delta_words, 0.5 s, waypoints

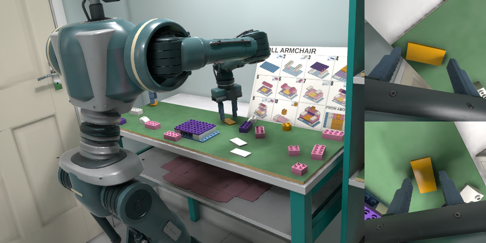R 124 491 1329, 1 100 -1, 93 0 37, 44. L -205 490 1698, 0 100 0, -7 0 -100, 77. Base. Camera 531, -4 35 94, 99 12 0

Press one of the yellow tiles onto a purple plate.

R left 1 down 10 tipaway 0 L right 0 tipaway 0 B501500500
